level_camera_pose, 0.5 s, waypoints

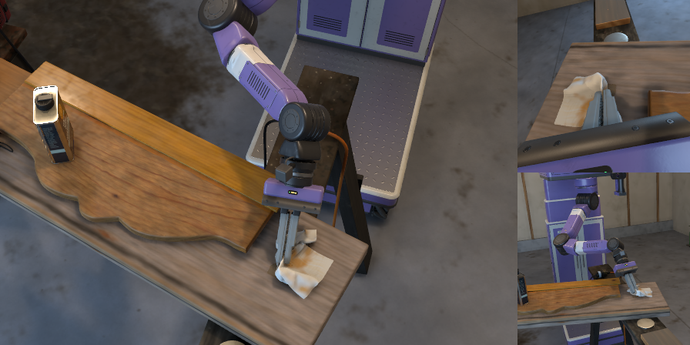R 44 1142 584, -15 67 -73, -98 0 20, 3. Camera 1959, 0 83 56, 100 0 0
R511786396485567427402500520003

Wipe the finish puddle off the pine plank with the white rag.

R513786390485568428402500520005
